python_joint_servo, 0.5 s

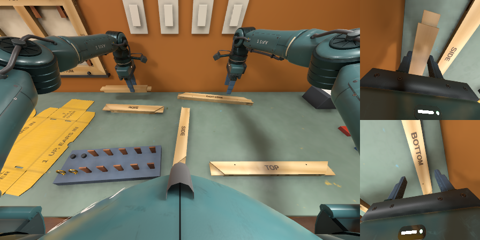R joints 104 18 -123 40 -60 83 -65, 636 -239 891, 0 0 -100, 99 -15 0, 72. L joints 101 17 -121 36 -62 79 -75, 658 242 879, 8 0 -100, -100 -1 -8, 40. Torso joints 290. Base. Head 0 47. Camera 109 0 1217, 68 0 -73, 0 -100 0
right.servo_j([1.814, 0.308, -2.144, 0.702, -1.045, 1.443, -1.128])
right.gripper.move(0.072)
left.servo_j([1.765, 0.291, -2.111, 0.632, -1.089, 1.376, -1.301])
left.gripper.move(0.040)
torso.move(0.290)
base.move(0.000, 0.000, 0.000)
head.move(0.000, 0.822)

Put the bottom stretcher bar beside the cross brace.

right.servo_j([1.702, 0.257, -2.137, 0.614, -1.061, 1.380, -1.148])
right.gripper.move(0.058)
left.servo_j([1.766, 0.291, -2.112, 0.633, -1.090, 1.376, -1.300])
left.gripper.move(0.030)
